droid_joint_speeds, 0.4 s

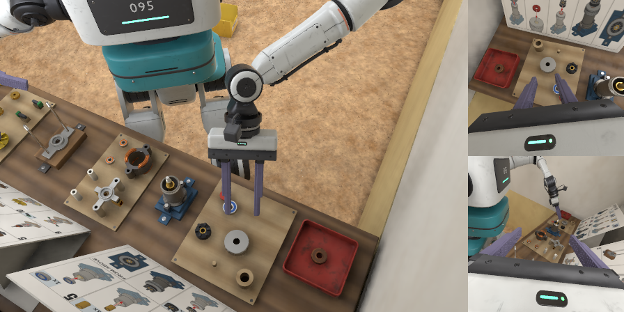R joints -21 59 53 118 -42 91 -57, 304 -285 224, 20 91 -36, 98 -17 11, 128. L joints 115 43 -120 122 -116 57 77, 518 142 61, 56 -12 -82, -21 -98 0, 48. Torso joints 255. Camera 842 119 788, -53 3 -85, 14 99 -6

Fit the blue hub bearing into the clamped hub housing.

[0.00, 0.00, 0.00, 0.00, 0.00, 0.00, 0.00, 0.00, -0.01, -0.12, 0.00, 0.12, -0.08, 0.01, 0.15, 0.63, 0.000]
